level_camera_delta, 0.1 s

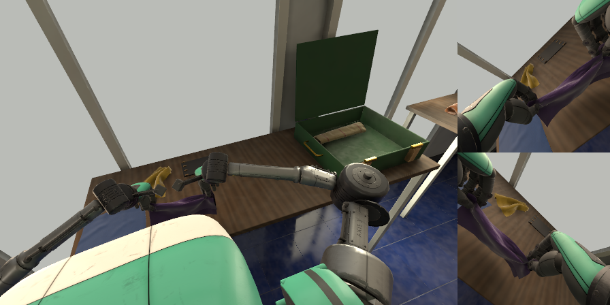R -121 558 476, -1 100 1, -44 -2 90, 0, tips 13 38 125, 23 49 125, 3 52 126, -13 47 122, -28 49 109. L -298 558 421, 0 100 2, 15 2 -99, 0, tips 18 -47 121, 22 -60 126, 4 -54 124, -12 -52 122, -27 -54 109. Base. Camera 700, -5 63 77, 100 8 0

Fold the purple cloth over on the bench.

R501497498500500500500t506531486i495484492m502490495r500500500l500501500 L500497500500501500500t501482491i498517493m500504498r500500500l500500500 B500500500
